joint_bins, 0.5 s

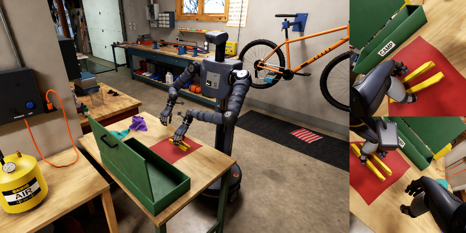R joints 7 46 -34 129 19 -72 39, 423 -192 88, 1 0 -100, 98 21 1, 36, tips 15 21 125, 21 73 125, 4 72 126, -12 73 122, -28 75 109. L joints 57 20 -95 101 19 -80 92, 479 0 35, 0 0 -100, -100 0 0, 68, tips 15 -7 125, 21 -88 126, 4 -90 125, -13 -90 122, -28 -91 108. Torso joints 766. Base. Camera 1371 953 926, -59 -66 -46, -74 68 -2

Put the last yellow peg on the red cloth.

128 128 128 128 128 128 128 98 128 128 128 128 128 128 128 128 128 128 128 128 128 128 128 123 127 127 121 122 134 131 171 128 127 128 128 129 128 128 130 128 128 130 128 128 128 128 128 128 128 128
